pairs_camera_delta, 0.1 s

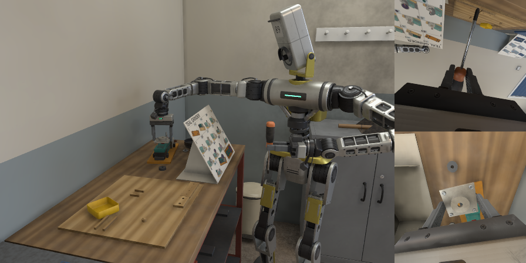R -172 34 1551, 1 96 27, -100 -2 9, 73. L 270 54 1163, -99 -4 16, -16 27 -95, 26. Base. Camera 584, -1 -96 -27

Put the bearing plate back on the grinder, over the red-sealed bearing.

R: position x=-1 y=-17 z=+58 rotation rx=+0.2 ry=+0.0 rz=-0.1 grip=-10 | L: position x=+0 y=+0 z=+0 grip=-26 | base forward=+0 left=+0 turn_left=+0.0
